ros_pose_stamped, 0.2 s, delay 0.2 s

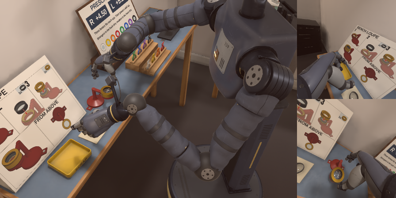R 547 -130 957, 3 5 -100, 79 -61 -1, 80, tips 15 -1 124, 24 94 126, 6 94 125, -10 40 66, -22 39 60. L 627 104 967, 49 -59 -64, -77 -64 0, 41, tips 15 -8 124, 16 -85 125, 6 -44 74, -10 -40 66, -22 -39 60. Base. Camera 481 792 1702, -9 -72 -69, -99 13 0
right_pose: {position: {x: 0.5469, y: -0.1303, z: 0.9569}, orientation: {x: -0.896, y: -0.442, z: -0.026, w: 0.016}}
right_gripper: {position: 0.0799}
right_thumb: {thumb_x: 0.0152, thumb_y: -0.0007, thumb_z: 0.1242}
right_index: {index_x: 0.0236, index_y: 0.0943, index_z: 0.1256}
right_middle: {middle_x: 0.0060, middle_y: 0.0939, middle_z: 0.1254}
right_ring: {ring_x: -0.0101, ring_y: 0.0398, ring_z: 0.0660}
right_little: {little_x: -0.0215, little_y: 0.0390, little_z: 0.0596}
left_pose: {position: {x: 0.6269, y: 0.1043, z: 0.9665}, orientation: {x: 0.819, y: -0.386, z: 0.383, w: 0.182}}
left_gripper: {position: 0.0408}
left_thumb: {thumb_x: 0.0153, thumb_y: -0.0085, thumb_z: 0.1245}
left_index: {index_x: 0.0156, index_y: -0.0846, index_z: 0.1253}
left_middle: {middle_x: 0.0059, middle_y: -0.0439, middle_z: 0.0743}
left_ring: {ring_x: -0.0101, ring_y: -0.0402, ring_z: 0.0664}
left_little: {little_x: -0.0215, little_y: -0.0390, little_z: 0.0597}
base: {forward: 0.0000, left: 0.0000, turn_left: 0.000}

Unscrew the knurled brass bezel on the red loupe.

right_pose: {position: {x: 0.5395, y: -0.1254, z: 0.9524}, orientation: {x: -0.899, y: -0.437, z: -0.002, w: 0.002}}
right_gripper: {position: 0.0802}
right_thumb: {thumb_x: 0.0152, thumb_y: -0.0010, thumb_z: 0.1242}
right_index: {index_x: 0.0236, index_y: 0.0945, index_z: 0.1255}
right_middle: {middle_x: 0.0060, middle_y: 0.0935, middle_z: 0.1253}
right_ring: {ring_x: -0.0102, ring_y: 0.0404, ring_z: 0.0657}
right_little: {little_x: -0.0211, little_y: 0.0397, little_z: 0.0593}
left_pose: {position: {x: 0.6268, y: 0.1046, z: 0.9670}, orientation: {x: 0.819, y: -0.386, z: 0.384, w: 0.182}}
left_gripper: {position: 0.0406}
left_thumb: {thumb_x: 0.0153, thumb_y: -0.0087, thumb_z: 0.1244}
left_index: {index_x: 0.0156, index_y: -0.0848, index_z: 0.1253}
left_middle: {middle_x: 0.0059, middle_y: -0.0439, middle_z: 0.0736}
left_ring: {ring_x: -0.0101, ring_y: -0.0403, ring_z: 0.0665}
left_little: {little_x: -0.0211, little_y: -0.0397, little_z: 0.0594}
